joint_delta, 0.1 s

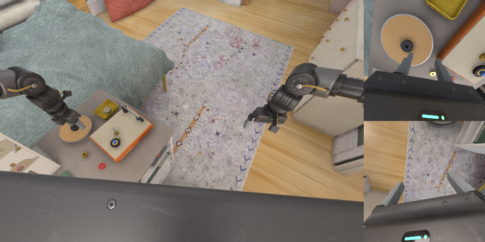R joints 78 44 -102 100 -70 -12 145, 482 -299 135, 1 -1 -100, 0 100 -1, 110. L joints 78 66 -110 89 -60 -5 -79, 435 550 95, 0 0 -100, -22 -98 0, 56. Torso joints 853. Base. Camera 117 37 754, 51 2 -86, 8 -100 2

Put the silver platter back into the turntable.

R500501500500500500499500 L480489495406530537431500 B500500500
